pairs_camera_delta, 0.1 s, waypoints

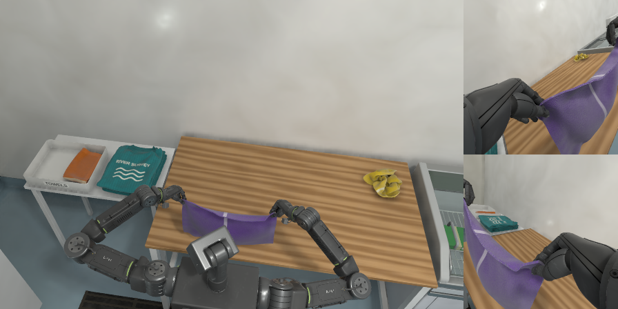R 171 247 1610, -50 51 70, -20 -85 48, 0, tips 12 30 105, 18 43 106, 3 40 106, -11 38 102, -23 40 92. L -207 200 1636, 40 63 67, -49 76 -42, 0, tips 13 -35 106, 18 -46 106, 4 -44 107, -10 -38 102, -23 -40 92. Base. Camera 1651, 3 -69 -72

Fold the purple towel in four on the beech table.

R: position x=+3 y=+1 z=+4 rotation rx=+0.2 ry=+0.2 rz=+0.4 thumb thumb_x=+5 thumb_y=+35 thumb_z=-18 index index_x=-2 index_y=-20 index_z=-10 middle middle_x=+1 middle_y=-11 middle_z=-6 ring ring_x=+0 ring_y=+0 ring_z=+0 little little_x=+0 little_y=+1 little_z=+0 | L: position x=-2 y=+1 z=+6 rotation rx=-0.1 ry=+0.0 rz=+0.1 thumb thumb_x=+4 thumb_y=-37 thumb_z=-20 index index_x=-3 index_y=+22 index_z=-11 middle middle_x=+0 middle_y=+14 middle_z=-8 ring ring_x=+0 ring_y=+0 ring_z=+0 little little_x=+0 little_y=+0 little_z=+0 | base forward=+0 left=+0 turn_left=+0.0
